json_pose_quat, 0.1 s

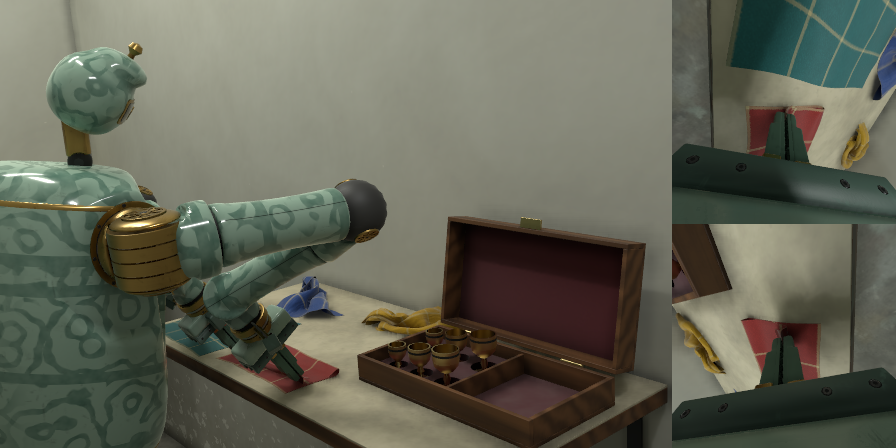R 402 -76 23, 56 0 -83, -83 -1 -56, 2. L 407 134 20, 55 0 -84, 84 0 55, 2. Base. Camera -354 -1244 586, 59 78 -21, 79 -61 -8
{"right": {"position": [0.402, -0.076, 0.023], "rotation": [0.206, -0.680, 0.672, -0.209], "gripper": 0.002}, "left": {"position": [0.407, 0.134, 0.020], "rotation": [0.201, 0.679, 0.676, 0.202], "gripper": 0.002}, "base": [0.000, 0.000, 0.000]}

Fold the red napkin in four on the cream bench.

{"right": {"position": [0.401, -0.076, 0.021]}, "left": {"position": [0.406, 0.134, 0.019], "rotation": [0.201, 0.679, 0.677, 0.201], "gripper": 0.003}}
